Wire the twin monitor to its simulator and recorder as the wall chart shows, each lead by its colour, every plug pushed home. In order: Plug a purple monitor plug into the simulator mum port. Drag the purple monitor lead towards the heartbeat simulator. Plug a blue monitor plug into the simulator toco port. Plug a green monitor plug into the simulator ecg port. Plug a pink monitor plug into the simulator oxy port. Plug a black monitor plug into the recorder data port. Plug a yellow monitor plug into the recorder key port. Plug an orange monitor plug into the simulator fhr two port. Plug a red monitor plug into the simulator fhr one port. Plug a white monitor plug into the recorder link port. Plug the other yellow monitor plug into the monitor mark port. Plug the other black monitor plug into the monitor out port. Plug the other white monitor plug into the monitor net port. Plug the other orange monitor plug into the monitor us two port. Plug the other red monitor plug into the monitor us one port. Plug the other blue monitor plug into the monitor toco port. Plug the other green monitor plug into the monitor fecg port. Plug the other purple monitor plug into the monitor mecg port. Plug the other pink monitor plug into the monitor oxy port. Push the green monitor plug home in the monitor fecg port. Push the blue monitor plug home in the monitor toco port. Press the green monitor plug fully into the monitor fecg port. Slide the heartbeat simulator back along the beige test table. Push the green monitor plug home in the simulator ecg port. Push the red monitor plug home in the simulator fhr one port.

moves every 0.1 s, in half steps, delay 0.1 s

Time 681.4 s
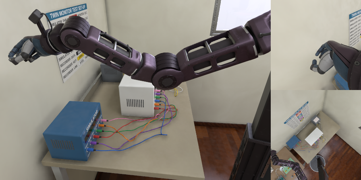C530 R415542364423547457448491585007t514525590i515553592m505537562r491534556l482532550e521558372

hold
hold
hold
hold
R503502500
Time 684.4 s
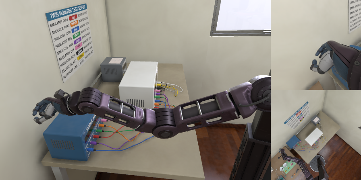C530 R415594365423547457448491585007t514525590i515553592m505537562r491534556l482532550e521609373

R503540500e500540500
R503538500e499538502
R503538500e497540500
R503542500e498542499
R501542498e498542499
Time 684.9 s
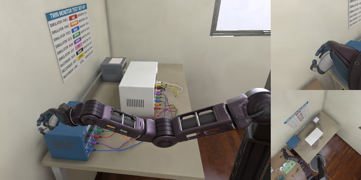C530 R415605365423547457448491585007t514525590i515553592m505537562r491534556l482532550e521620373

R501544498e500542500
R503540500e499540502
R503538500e500540500
R503538500e498540499
R503536500e497538500
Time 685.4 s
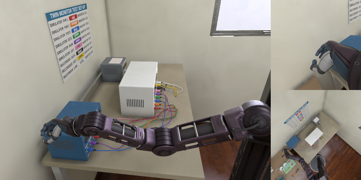C530 R415615365423547457448491585007t514525590i515553592m505537562r491534556l482532550e521631372

R503530500e496534502
R503520500e497524500
R503512500e498514499
Re500504500
hold
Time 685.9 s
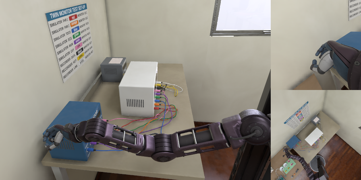C530 R415620365423547457448491585007t514525590i515553592m505537562r491534556l482532550e521636373

hold
hold
R496518499501500498500
R489536502503500495500
R484552506505500493500
R483560507505500493500
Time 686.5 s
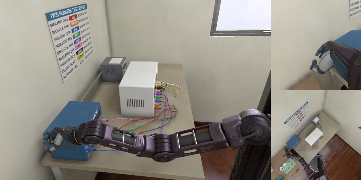C530 R414625365424549458447491585007t514525590i515553592m505537562r491534556l482532550e520636372

R481566506505502493500
R481564506505502493500
R481562506503500492500
R483558510505500493500
R491540516503500495500
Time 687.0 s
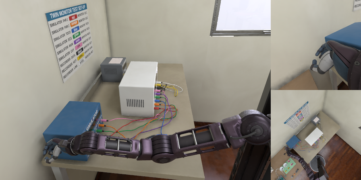C530 R408642367427555460447492584007t514525590i515553592m505537562r491534556l482532550e519634370

R498518520502500497500
R504504522
R507500522
R507500522
R505498523
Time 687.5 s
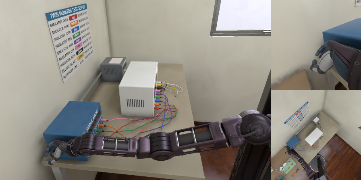C530 R407647373428557461447491584007t514525590i515553592m505537562r491534556l482532550e519633372

R508498527
R511498537
R511498547
R512498555
R513498558
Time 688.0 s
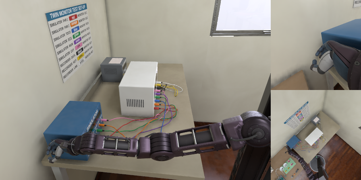C530 R407647375427558463449490586008t514525590i515553592m505537562r491534556l482533550e519633374

R512498560r500499500l500500499
R509496553
R509496546l500501499
R509496536r500500499
hold
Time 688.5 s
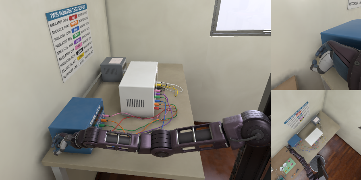C530 R408647384426557465451490587008t514525590i515553592m505537562r492533556l482533549e520633378

hold
hold
Rl500499501
hold
hold
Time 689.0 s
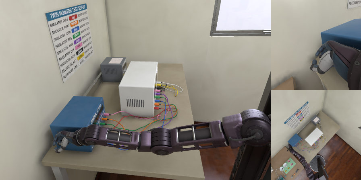C530 R409647386427557464450491586008t514525590i515553592m505537562r492534555l482533550e520633379

hold
R507498517
R508498523r500501500
R508498533
R510496541
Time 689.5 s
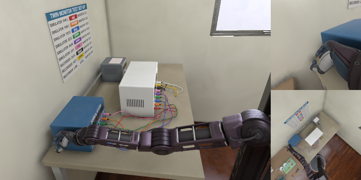C530 R409647386427557463450491586008t514525590i515553592m505537562r492534555l482533550e521633380

R511498550
R513498554
R515498555r500500501
R513496554
R513496551
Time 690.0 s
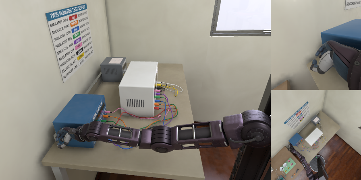C530 R410647394426557465451490587008t514525590i515553592m505537562r492534556l483533550e521632383

R514496546
R512496538
R513496534r500499499
hold
hold
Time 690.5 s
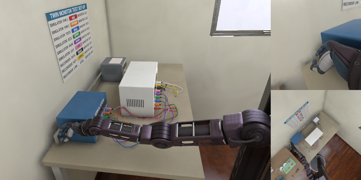C530 R410647401426557464451490586008t514525590i515553592m505537562r492534556l483533550e522631386

R508498506l499500500
R505498496e500494510
R504496483
R502498477
R502498477r500501500
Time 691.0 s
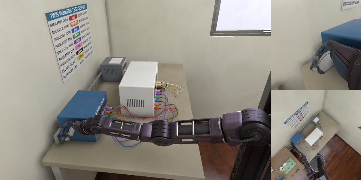C530 R411647401427557463449491586008t514525590i515553592m505537562r492533555l482533550e522631387

hold
hold
hold
hold
hold
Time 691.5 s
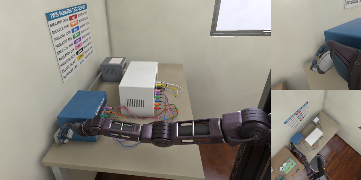C530 R411647397428557461447491584008t514525590i515553592m505537562r492534555l482533550e522632386

hold
R502496497
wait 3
R504496498
R504486498e498484499
R503474500e498468499
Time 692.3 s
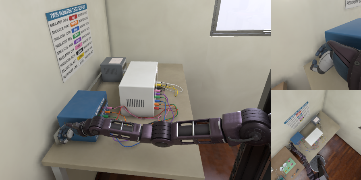C530 R410646397428557461447491584008t514525590i515553592m505537562r492534555l482533550e522631386

R503460500e498456499
R504450498e498454499
R504444498e498452499
R504446498e497452500
R504456498e498454499
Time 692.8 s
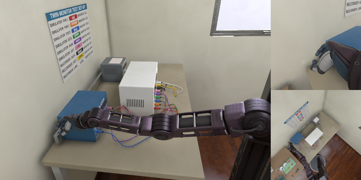C530 R410633397428557461447491584008t514525590i515553592m505537562r492534555l482533550e522620386

R504456498e498452499
R504452498e498450499
R504452498e498450499
R504452498e498448499
R504450498e497448500
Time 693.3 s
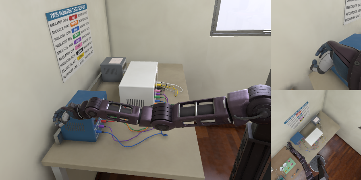C530 R411622397428557461447491584008t514525590i515553592m505537562r492534555l482533550e522608386

R503448500e497448500
R503452500e497450498
R502458497e497452498
R502466497e500456497
R504476498e500464497
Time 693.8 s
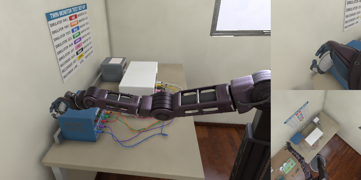C530 R410610397428557461447491584008t514525590i515553592m505537562r492534555l482533550e522596386

hold
R504496498
hold
hold
hold
R520500507498506499500
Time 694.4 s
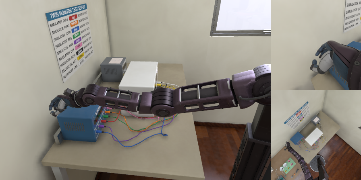C530 R410609397428557461447491584008t514525590i515553592m505537562r492534555l482533550e522594386

R537504517496510495500
R556508528495516494500
R572508537491520491500
R589512548490524490500
R598516555489528487500
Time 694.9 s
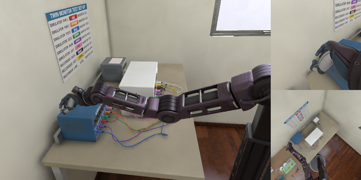C530 R423611404427559467458498591008t514525590i515553592m505537562r492534555l482533550e531608390

R603520558488532486500e553554515
R605524560488532486500
R598534562488530486500
R588544562488528486500
R575554560489528485500
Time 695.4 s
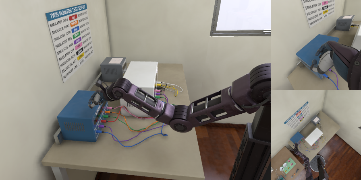C530 R448618421426565480483512598008t514525590i515553592m505537562r492534555l482533550e544621392

R563562557489526485500
R551570556488522486500e524512507
R539572552489518487500e519506511
R531568546493516490500e513502509
R527560539494514491500
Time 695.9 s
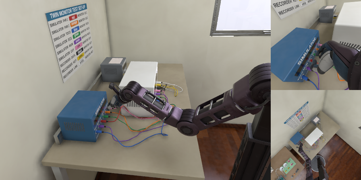C530 R462635436431571487505523597008t514525590i515553592m505537562r492534555l482533550e550624394

R521546529495512494500
R515532520496510495500
R507516510
hold
hold
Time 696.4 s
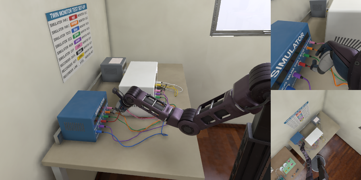C530 R465645443433574490513526596008t514525590i515553592m505537562r492534555l482533550e551624394

hold
hold
hold
R500498497
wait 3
R487508505506498495500
R472520512514498490500
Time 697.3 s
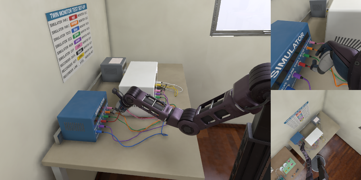C530 R465645443434574490513525596008t514525590i515553592m505537562r492534555l482533550e550623395

R457530519521498488500
R454534519522498486500
R465532515518498488500
R481532509512498494500
R493530503507500497500
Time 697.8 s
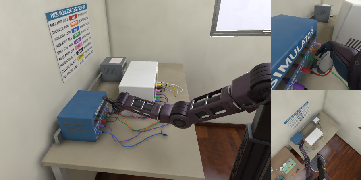C530 R455654448442581501513509599008t514525590i515553592m505537562r492534555l482533550e540614396

R498524499
R502514497
hold
R502504497t500500501
hold
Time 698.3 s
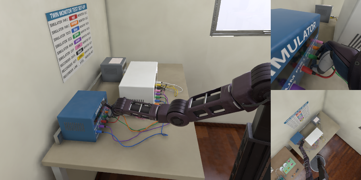C530 R455658448442582502513506599007t515526590i515553591m505537562r492534555l482533550e539613396

Ri500499500l501500500
Rt500504500i501495500
hold
Rt500504500i500501500
Rt500503498i500496498
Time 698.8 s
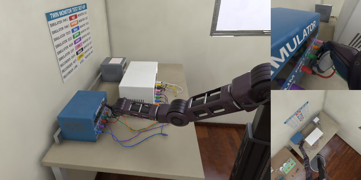C530 R455658448443582502513507599003t515528591i515550592m505537562r492534555l482533550e539613395

Rt501511494i502488494m500500498r500500498l500500498
R501498498t502517489i504482489m500500497
Rt502518488i504481487r500500497
Rt502519488m500500497l501500498
Rt502514492i503485491r500500498
Rt501510495i502488494m500500497r500500498l501500498
Rt501509496i502489495r500500498l500500498
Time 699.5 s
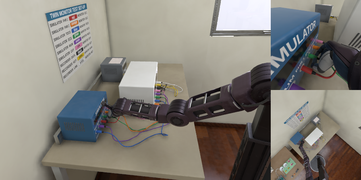C530 R455658448443582502513507599001t515530590i515550592m505537557r492534551l483533547e539613395

R500496497499500494500m500500498r500500498
R495496497498500486500t501510495i502488494m500500498r500500498l500500498
R491496496497500480500t501512493i502486492m500500498r500500498
R486494495498500479500t502514491i503484490m500500498r500501498l500501499
R489494495500498490500t503516490i504483489m500501498l500501499
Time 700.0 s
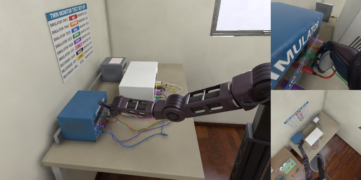C530 R454658448453588501515507599001t513530590i515549592m505537554r492534548l482533544e532604396

R492494494501498508500t504518489i504481487
R493498495497500515500t505519488i505480485r499501499l500501499
R493498495492500511500
R493496495499500504500i505480486
R493496495516498499500r500501500
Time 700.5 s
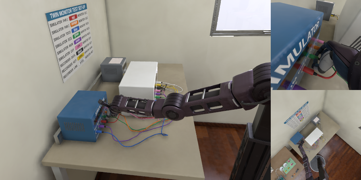C530 R454658448448585499514510599001t512530590i515550592m505538552r491535547l482535543e534607396

R492496494513498499500
R491496496490498503500
R491496496490500503500
R491496496510500500500
R489496495510498500500
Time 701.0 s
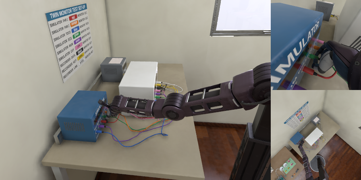C530 R454658448449586502515506599001t512530589i515550592m505538552r492536547l482535543e534607396

R488496496490498503500
hold
R488496496502498501500
R491498496
R495498497506498502500
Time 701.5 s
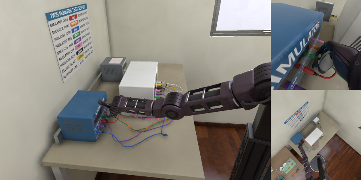C530 R454658448449586501514507599001t512530589i515550592m505538552r492536547l482535543e533606396

R500498497
R502500497
R502500497500500500500
hold
hold
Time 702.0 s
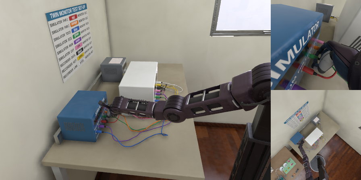C530 R454658448448585502514507599001t513530590i515550592m505538552r492536547l482535543e535609396

Rt503514492i503485491
Rt501504498i501495498
Rt500499500i500501500
Rt500496500i499503500
Ri499504500
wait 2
Rt500498500
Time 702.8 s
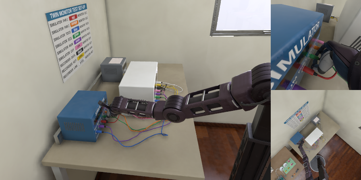C530 R454658448448585501514507599005t513527589i515552592m505538552r492536547l482535543e535609396

R504498498
R503488500t500497501
R507474497i500502500
R525462493t500499501m500500502r500499501l500500501
R546458491t501501501m500499505r500499504l501498502
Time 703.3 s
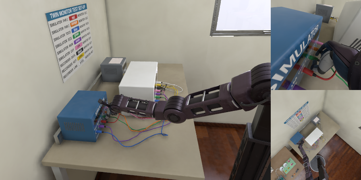C530 R455654448448585501514507599009t513525590i515554592m505538553r492536547l482535543e538612396

R556464491i500499500r500499503l500499504
R551472490m500500505r500498503l500499503
R532486493t501500500m500500505r500499504
Rl500500501
Rm500500503r500501503l500500501
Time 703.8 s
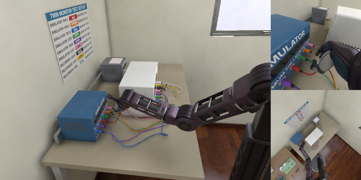C530 R465648447448585501514507599007t514526591i515553592m505537561r492534553l482533547e548621396

Rr500500502l500500501
R501498496m500500501l500500501
R496500485502500501500l501500501
R492506473503500502500l501500501
R487510464503500502500l500500501e498506489
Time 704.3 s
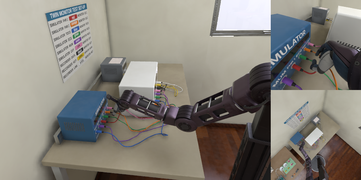C530 R464649445447585502514506599007t515526591i515553592m505537562r492534555l482533548e547621395

R485510462503498502500l500500501e496506488
R489508467503498502500l500500501
R491506474503500502500
R496502485
hold
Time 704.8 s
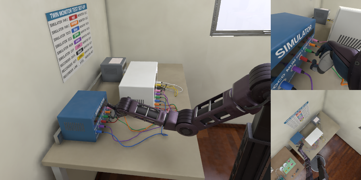C530 R461651438446584504513503599007t515526591i515553592m505537562r492534555l482533550e547623392

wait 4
R503500500
hold
hold
R500500497
R488508499499500502500
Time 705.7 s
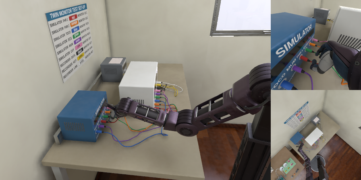C530 R461651438446584504513504599007t515526591i515553592m505537562r492534555l482533550e547623392

R478518499496500502500
R478524499
R484526498497500500500
R494524498
R500522497
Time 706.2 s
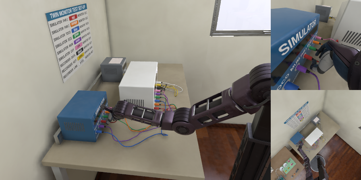C530 R457657438445584502513506599007t515526591i515553592m505537562r492534555l482533550e543620391

R501512498
hold
hold
Rt500504500i501495500
hold
Ri501494500
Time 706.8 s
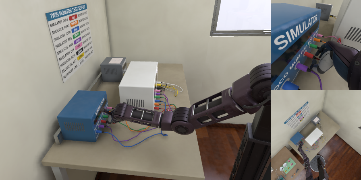C530 R456659438445584502513506599004t515527591i515551592m505537562r492534555l482533550e542620391

Rt500501500i500495500
Rt500497500i500495500
Ri500495499
Rt500500499i500499499
Rt501508497i502494496m500500499r500500499l500500499
